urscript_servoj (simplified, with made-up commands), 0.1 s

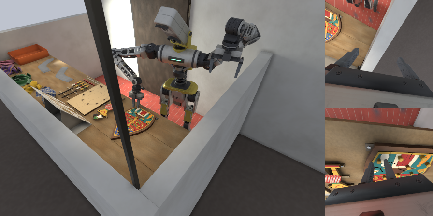R joints 65 76 -112 136 -149 59 -105, 291 -266 49, 30 2 -95, -7 100 0, 28. L joints -13 138 35 80 136 -108 19, 377 339 539, 0 0 -100, 0 100 0, 110. Torso joints 471. Base. Camera 1174 378 960, -68 -31 -66, -41 91 -1
right: servoj([1.1418, 1.3301, -1.9488, 2.3780, -2.5940, 1.0324, -1.8295])
right: rq_move(189)
left: servoj([-0.2246, 2.4087, 0.6111, 1.4001, 2.3708, -1.8874, 0.3303])
left: rq_move(0)
set_torso([0.471])
set_base([0.000, 0.000, 0.0000])

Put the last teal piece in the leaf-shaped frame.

right: servoj([1.2504, 1.4130, -1.8772, 2.4572, -2.3734, 1.1191, -1.9634])
set_base([0.000, 0.000, 0.0003])
